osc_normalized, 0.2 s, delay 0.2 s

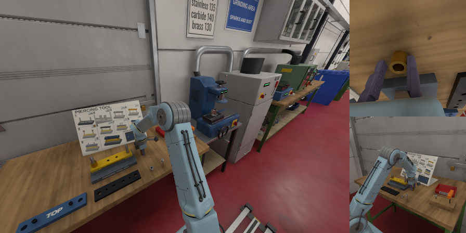R 585 -5 23, 1 0 -100, -100 1 -1, 37. Base. Camera 16 134 585, 73 -49 -48, -56 -83 0

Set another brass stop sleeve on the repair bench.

[-0.005, 0.003, 0.080, 0.000, 0.000, 0.000, -0.03, 0.000, 0.000, 0.000]
